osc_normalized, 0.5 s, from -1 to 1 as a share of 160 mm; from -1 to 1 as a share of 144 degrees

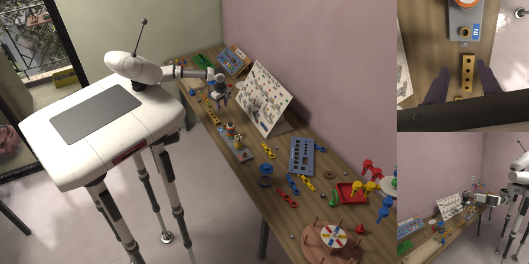R 686 110 172, 1 0 -100, -100 5 -1, 45. Base. Camera -228 -920 1334, 41 58 -70, 76 -65 -10

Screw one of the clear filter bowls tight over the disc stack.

[0.309, 0.754, 0.033, 0.000, 0.000, 0.242, 0.04, 0.000, 0.000, 0.000]
